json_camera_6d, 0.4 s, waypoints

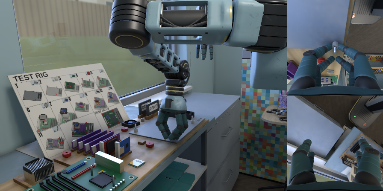R 296 -193 1145, 5 97 22, -2 22 -98, 112, tips 19 -66 131, 19 66 131, -19 66 131, -19 -66 131. L 91 133 779, -8 100 1, 83 8 -55, 11, tips 18 14 131, 19 -13 131, -19 -9 130, -19 9 130. Base. Camera 342, -5 -97 -22
{"right": {"position": [0.296, -0.193, 1.145], "rotation": [0.999, -0.045, -0.028, -0.017, 0.218, -0.976], "gripper": 0.112, "thumb": [0.019, -0.066, 0.131], "index": [0.019, 0.066, 0.131], "middle": [-0.019, 0.066, 0.131], "ring": [-0.019, -0.066, 0.131]}, "left": {"position": [0.091, 0.133, 0.779], "rotation": [0.546, 0.038, 0.837, 0.834, 0.076, -0.547], "gripper": 0.011, "thumb": [0.018, 0.014, 0.131], "index": [0.019, -0.013, 0.131], "middle": [-0.019, -0.009, 0.130], "ring": [-0.019, 0.009, 0.130]}, "base": [0.000, 0.000, 0.000]}

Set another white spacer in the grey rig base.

{"right": {"position": [0.297, -0.193, 1.145], "rotation": [0.998, -0.044, -0.037, -0.026, 0.219, -0.975], "gripper": 0.112, "thumb": [0.019, -0.066, 0.131], "index": [0.019, 0.066, 0.131], "middle": [-0.019, 0.066, 0.131], "ring": [-0.019, -0.066, 0.131]}, "left": {"position": [0.091, 0.136, 0.780], "rotation": [0.558, 0.029, 0.830, 0.826, 0.075, -0.558], "gripper": 0.000, "thumb": [0.018, 0.011, 0.130], "index": [0.019, -0.009, 0.130], "middle": [-0.019, -0.008, 0.130], "ring": [-0.019, 0.009, 0.130]}, "base": [0.000, 0.000, 0.000]}
